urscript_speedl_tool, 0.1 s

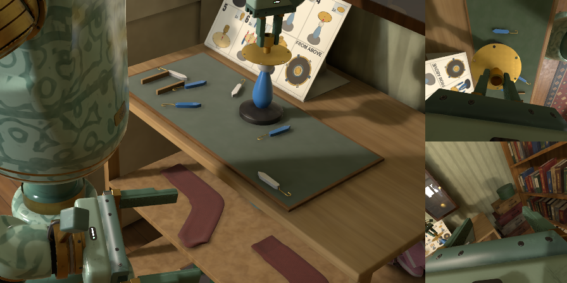R -18 572 635, 95 7 29, 27 25 -93, 110. L 162 711 1491, 0 100 -1, -91 0 -41, 29. Base. Camera 1656, 2 56 83, 100 -4 0

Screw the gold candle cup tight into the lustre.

speedl(in_tool([0.000, 0.000, 0.000, 0.00, 0.00, 0.00]), a=5) # right
rq_move(0) # right
speedl(in_tool([0.002, -0.003, 0.000, -0.01, 0.00, 1.30]), a=5) # left
rq_move(255) # left
set_base([0.000, 0.000, 0.00])
